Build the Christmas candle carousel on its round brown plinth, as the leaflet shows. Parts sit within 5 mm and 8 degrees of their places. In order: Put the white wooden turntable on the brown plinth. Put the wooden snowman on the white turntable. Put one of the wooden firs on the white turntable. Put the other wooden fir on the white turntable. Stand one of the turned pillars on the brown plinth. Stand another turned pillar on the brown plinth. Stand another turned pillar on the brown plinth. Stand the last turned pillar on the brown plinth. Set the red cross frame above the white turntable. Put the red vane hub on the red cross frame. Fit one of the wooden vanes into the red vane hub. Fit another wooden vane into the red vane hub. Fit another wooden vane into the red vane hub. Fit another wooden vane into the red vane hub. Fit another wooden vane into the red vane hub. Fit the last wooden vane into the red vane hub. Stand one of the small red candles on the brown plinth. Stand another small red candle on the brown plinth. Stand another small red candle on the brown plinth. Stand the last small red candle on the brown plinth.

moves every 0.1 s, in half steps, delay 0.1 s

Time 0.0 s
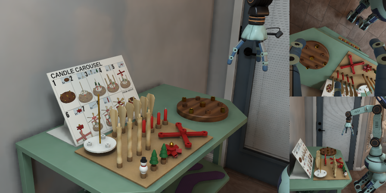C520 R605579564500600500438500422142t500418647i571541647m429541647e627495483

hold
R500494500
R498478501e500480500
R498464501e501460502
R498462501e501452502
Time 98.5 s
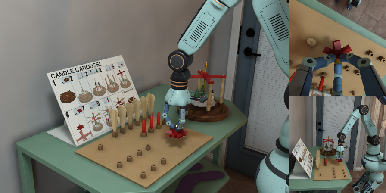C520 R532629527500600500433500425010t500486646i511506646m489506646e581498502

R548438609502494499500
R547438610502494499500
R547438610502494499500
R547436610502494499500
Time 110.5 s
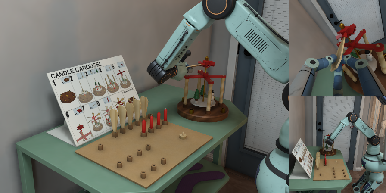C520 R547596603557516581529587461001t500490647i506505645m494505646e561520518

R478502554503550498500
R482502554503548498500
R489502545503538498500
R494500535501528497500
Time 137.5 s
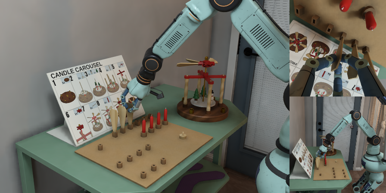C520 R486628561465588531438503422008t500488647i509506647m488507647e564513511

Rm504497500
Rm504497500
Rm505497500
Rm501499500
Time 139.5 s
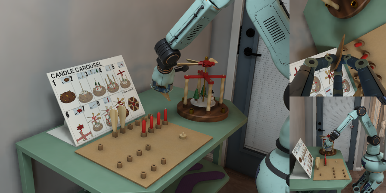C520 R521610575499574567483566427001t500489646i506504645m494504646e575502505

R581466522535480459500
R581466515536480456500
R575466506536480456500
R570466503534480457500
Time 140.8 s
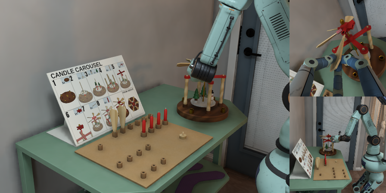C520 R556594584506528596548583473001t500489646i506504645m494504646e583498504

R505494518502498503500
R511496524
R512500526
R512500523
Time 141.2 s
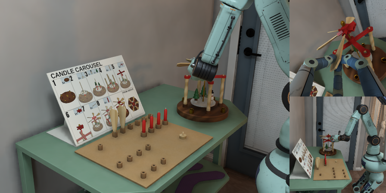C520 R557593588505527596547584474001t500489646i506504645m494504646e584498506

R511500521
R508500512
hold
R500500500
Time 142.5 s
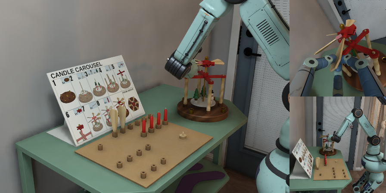C520 R551594598538525589537584461001t500489646i506504645m494504646e572507512

R463506550504556495500
R468506554504554495500
R475506554502550496500
R483504551502546496500
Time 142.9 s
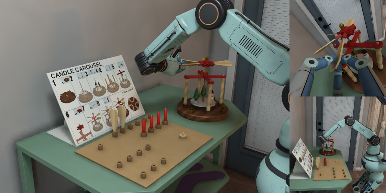C520 R544596608572522566521584449001t500489646i506504645m494504646e557528524

R487502544503538498500
R494502535503528498500
R498500520503514498500
R500498507502504499500
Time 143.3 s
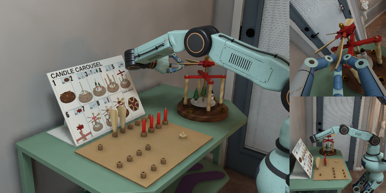C520 R542597615587520545509583446001t500489646i506504645m494504646e551553535

hold
hold
hold
R500502500t500506497i493496496m508495495
Rt500501499i499499499m501499499
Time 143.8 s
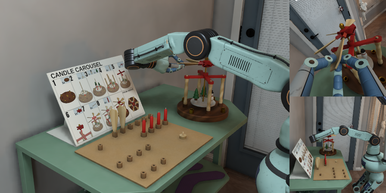C520 R542596616588520544509584446001t500489646i506504645m494504646e551556536

Rt500498500i502501500m498501500
Rt500496500i503502500m497502500
Rt500493500i507504500m491505500
Rt500481500i517509501m480511500
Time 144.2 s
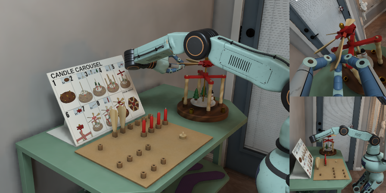C520 R542597615587520544509584446006t500486646i508505645m493505646e551556535

Rt500486500i516509501m483509500
Rm489506501
hold
hold
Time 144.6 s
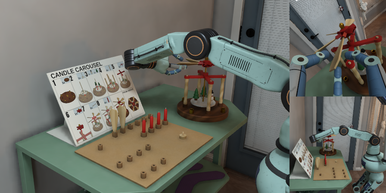C520 R542597615587520544509584446041t500470646i523514646m476514646e551556535

R494498490m499500500
R484494475i501500500
R467480459499500506500
R451466449499498513500
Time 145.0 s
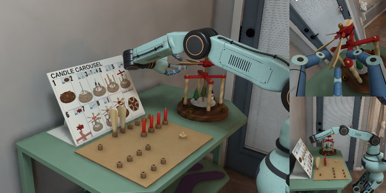C520 R540596612587520545508584446044t500470646i526515646m474515647e549554533

R433464440496496527500
R420470437492494543500
R416490432489492554500
R424518425490490559500
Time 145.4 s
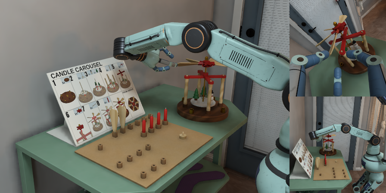C520 R527590601580538546494582443044t500470646i526515646m474515647e547547526

R429540419490490559500
R435552416488492555500
R439560416488494555500
R442562416489494557500
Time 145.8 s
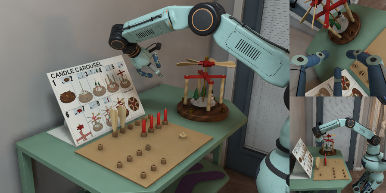C520 R511598584554569547467569436044t500470646i526515646m474515647e551531516

R444554420489492557500
R444550420487492558500
R446540423487492558500
R448532426488492560500
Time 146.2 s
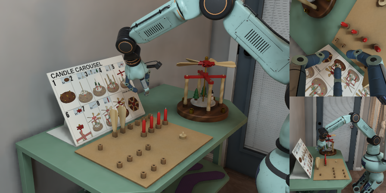C520 R497611566519588543446546429044t500470646i526515646m474515647e557518508

R450522432488492560500
R455514441486492556500
R463514460489494545500
R474522486496496527500
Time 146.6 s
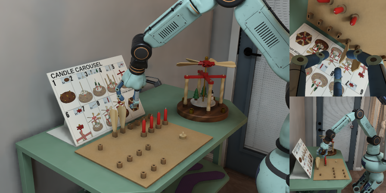C520 R485616550477591535437513423044t500470646i526515646m474515647e565509503

R484522501498498511500
R494512502498498504500
hold
hold
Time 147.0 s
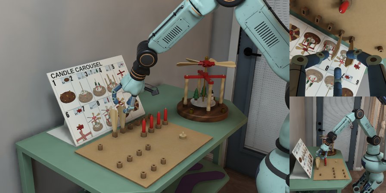C520 R481620548465588531437503422044t500470646i526515646m474515647e565509504

R499502503i499500500m501499500
R497510507t500504500i496498500m505498500
R495522510
R493528514t500504500i496498500m505498500
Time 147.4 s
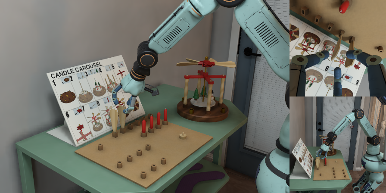C520 R481621549465588531438503422042t500471646i525514646m475514647e564510504

R491528513503500501500t500504500i496498500m504497500
R492524510t500504500i496498500m504497500
R495516508t500504500i496498500m504497500
R499510506t500504500i496498500m505497500
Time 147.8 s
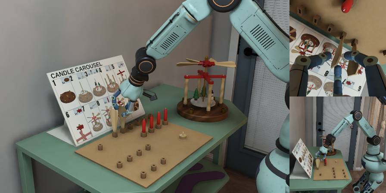C520 R479626551465588532438504422030t500477646i520512646m481511647e561513507

Rt500504500i496498500m505497500
Rt500504500i496498500m505497500
Rt500504500i496497500m505497500
Rt500504500i496497500m505497499
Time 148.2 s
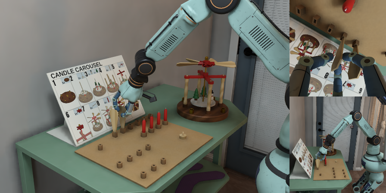C520 R479628552465588532438504422020t500481646i516510646m486508647e560514507

Rt500504500i496497500m505497499
Rt500504500i496498500m505497500
Rt500504500i496498500
Rt500504500i496498500m504498500
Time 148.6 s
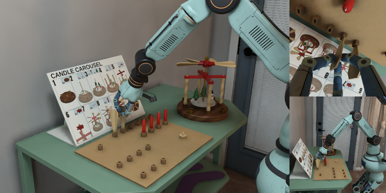C520 R479628552465588532438504422008t500487646i511506647m492505647e560514507

Rt500499500i495497500m500500499
R500496500i495497500
R500482500i495496499
R503466501501500497500t500506498i495497496m506496497
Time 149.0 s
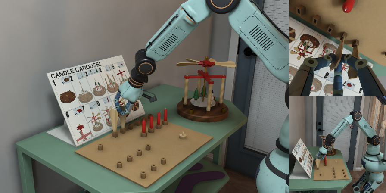C520 R479627552465588532438504422005t500486647i507505647m493505647e560514507

R521456508508494490500t500511496i491494493m512493494
R543456515518488479500t500513494i488493490m516491491
R567470524527484468500
R582486528532480461500
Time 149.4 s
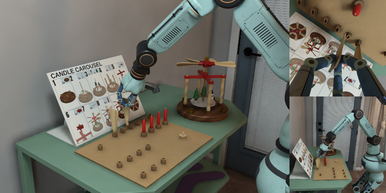C520 R484619554470588536442513420001t500488646i506504646m494504646e565509505

R587484532535480459500i488493492
R589476536537480457500
R589464536538478455500
R588458534536478456500
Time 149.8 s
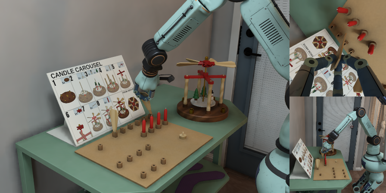C520 R503614561488582555463548420001t500489646i506504646m495504646e570505502

R586454535537480457500
R589452536537478457500
R591452535538478455500
R593458531537480457500
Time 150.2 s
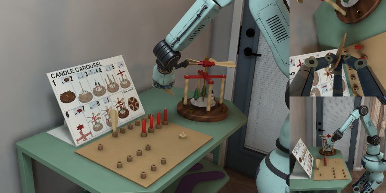C520 R524603571502564577500577436001t500489646i506504646m495504646e579499499

R594464528537480457500
R594470525537480457500
R590480526532482461500
R581488527527484468500
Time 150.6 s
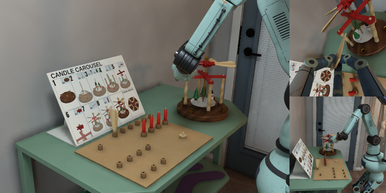C520 R545594577505539592534586461001t500489646i506504646m495504646e584496500

R557494530519490481500
R531500530
R513502520501500497500
hold
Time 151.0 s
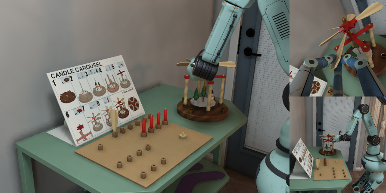C520 R555593583503529596546585473001t500489646i506504646m495504646e585497503

hold
hold
R503502508504496507500
R508502516508492512500
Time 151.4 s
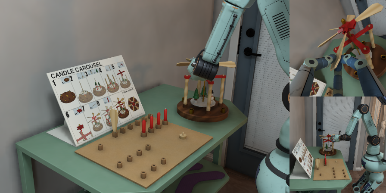C520 R555593584502529596546585474001t500489646i506504646m495504646e585497503

R511504521
R512502523
R512502523
R511500521
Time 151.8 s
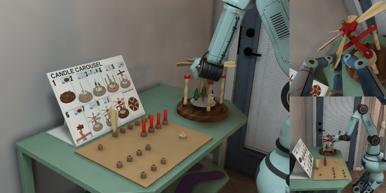C520 R558593589498526597543588477001t500489646i506504646m495504646e585498506

R509500513
hold
hold
hold
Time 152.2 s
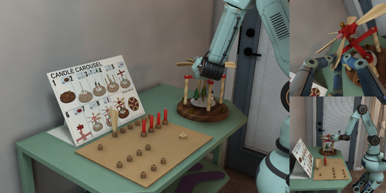C520 R559593591498526597543588477001t500489646i506504646m495504646e586498507

hold
R485500510501514502500
R470502517502530499500
R457504525502542499500
R451502534503550498500
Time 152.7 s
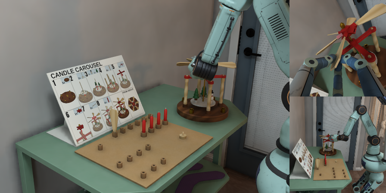C520 R556594593508525596540588474001t500489646i506504646m495504646e582500508

R452504540502554496500
R457506544501556497500
R463504550501556497500
R468504551501554497500
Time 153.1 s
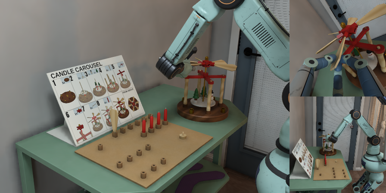C520 R547594601546524586529587461001t500489646i506504646m495504646e566514516

R475504554501552497500
R479502556502550496500
R486502549502542496500
R492502536502530499500
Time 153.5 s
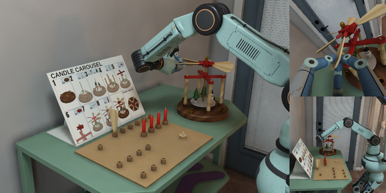C520 R542595612579522558511586451001t500489646i506503646m495504646e553543531

R497498518503514501500
hold
R500496500502500499500
hold
